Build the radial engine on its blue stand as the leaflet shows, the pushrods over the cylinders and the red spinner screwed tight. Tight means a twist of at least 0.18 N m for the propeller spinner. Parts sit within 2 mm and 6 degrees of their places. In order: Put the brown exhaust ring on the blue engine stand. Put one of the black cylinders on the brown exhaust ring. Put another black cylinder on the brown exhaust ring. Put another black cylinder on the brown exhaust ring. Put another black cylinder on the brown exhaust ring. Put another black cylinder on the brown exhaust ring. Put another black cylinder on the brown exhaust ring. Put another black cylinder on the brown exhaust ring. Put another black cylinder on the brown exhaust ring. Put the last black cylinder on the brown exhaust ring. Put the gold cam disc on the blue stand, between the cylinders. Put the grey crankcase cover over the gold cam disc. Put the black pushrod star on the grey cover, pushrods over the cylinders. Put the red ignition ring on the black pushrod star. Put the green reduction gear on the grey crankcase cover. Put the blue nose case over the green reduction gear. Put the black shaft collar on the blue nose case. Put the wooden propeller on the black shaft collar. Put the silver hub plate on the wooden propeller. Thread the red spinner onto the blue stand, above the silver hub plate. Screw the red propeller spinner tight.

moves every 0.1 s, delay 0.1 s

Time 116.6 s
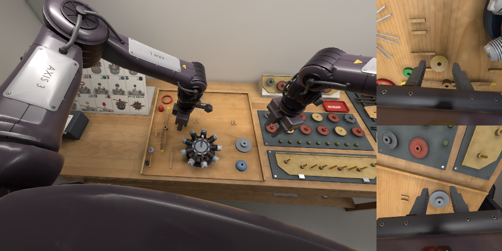C558 R580634328500600500529500404040e613531269 L492654348483598506481503402051e450540323 E513558

L498504500
L498504500
L499504499
L499504499e497510501
hold
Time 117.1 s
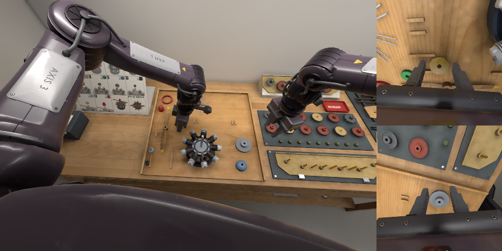C558 R580634328500600500529500404040e613531269 L492657348483598506481503402051e449543323 E513558

hold
hold
hold
L499500499500499500471
L499500499
hold
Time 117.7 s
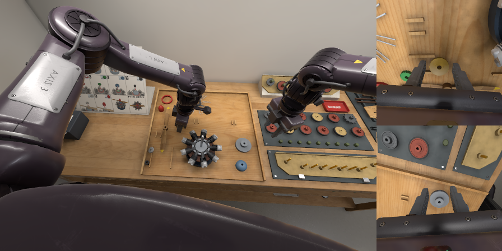C558 R580634328500600500529500404040e613531269 L492657349483598506482503402051e449543323 E513558

hold
hold
hold
hold
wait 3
L502488495500499499500
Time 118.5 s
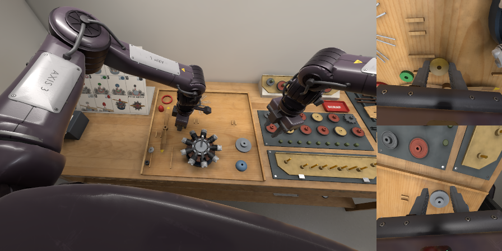C558 R580634328500600500529500404040e613531269 L492658349483598506482503402036e449543323 E513558

L505477490500498498500
L508469485500496497500
L510465481500495497500
L512463478500494497500
L515463475499493496500
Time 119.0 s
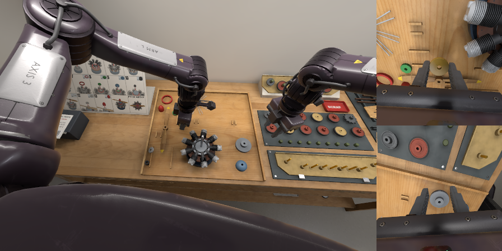C558 R580634328500600500529500404040e613531269 L496643342487599506489504401036e443534322 E513558

L516464474499492495500
L516465474499492495500e497480495
L516466472499492495500e502475493
L517469471498492496500e502481494
L518476471498492495500
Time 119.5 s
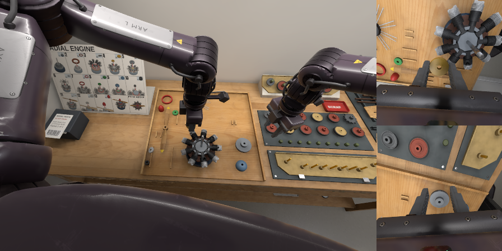C558 R580634328500600500529500404040e613531269 L505625329495600503502503400036e441525320 E513558

L517485472498492495500
L513494478499493496500
L509501484499495497500
L504502491
hold
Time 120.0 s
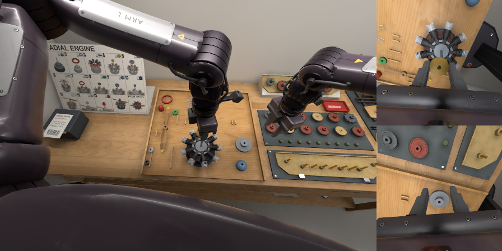C558 R580633328500600500529500404040e613531269 L513618315502600500517500401036e442523319 E513558

hold
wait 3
L499500499
L499502499
L499504499
L499504500
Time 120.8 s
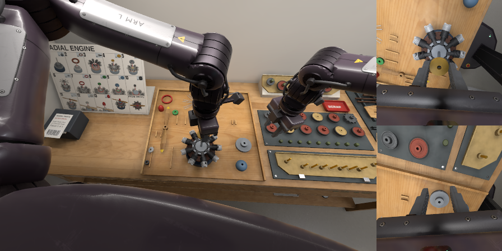C558 R580633328500600500529500404040e613531269 L513619315503600500516500401036e442524320 E513558

L499505500
L499505499
L499505499
L499505499
L498505499
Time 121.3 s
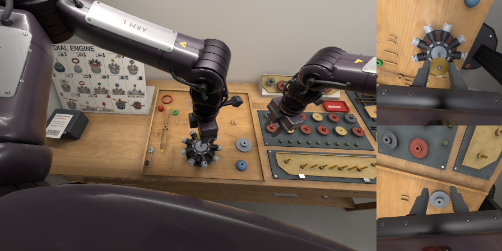C558 R580633328500600500529500404040e613531269 L514622315503600500516500401036e443526320 E513558

L499503499
L499501499
hold
hold
L499500499
L499507499
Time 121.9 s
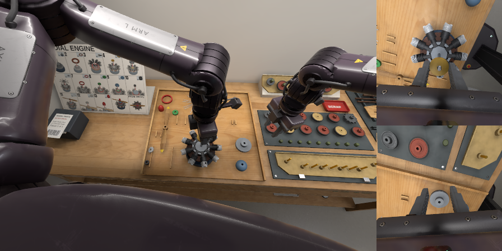C558 R580633328500600500529500404040e613531269 L513623315503600500516500401036e443526320 E513558

L499515499
L499520499
L499522500
L499523499
L499522499
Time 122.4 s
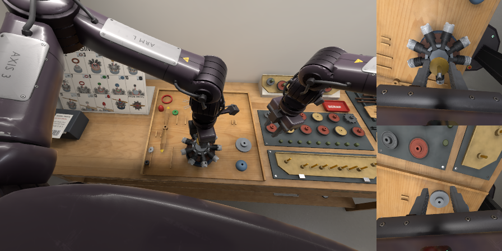C558 R580633328500600500529500404040e613531269 L513633315503600500516499401036e445533322 E513558

L499517499
L499511499
L499506499
hold
hold
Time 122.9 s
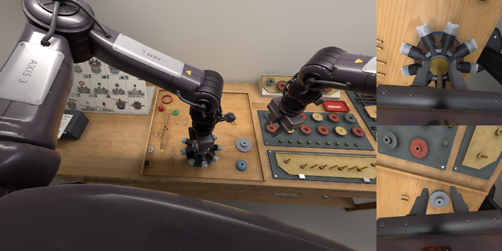C558 R580633328500600500529500404040e613531269 L513640315503600500516500401036e447536323 E513558

L499499499500500500511
hold
hold
hold
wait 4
R488508497 L499486499
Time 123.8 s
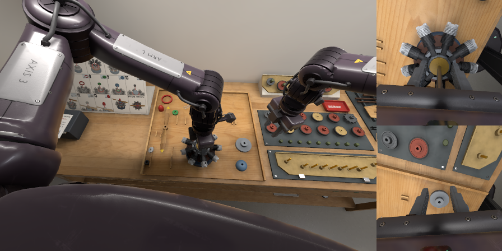C558 R580633328500600500529500404040e613531269 L513640315503600500516500401047e447536323 E513558

R476517494 L499472500e496482497
R468523492 L498462501500499500500
R464526492 L498458503500498500510
R467524492 L498463511500495500500
R473518494 L497473519500492501500
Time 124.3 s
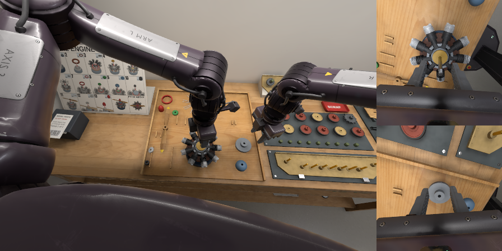C558 R565645325500600500529500404040e607538278 L513623317503600500519500402047e442526320 E513558

R485510496 L497486530499488501500
R496503498 L497497538499485500500
L495506542500483501500
L495511543500482501500
L496513543500482500500
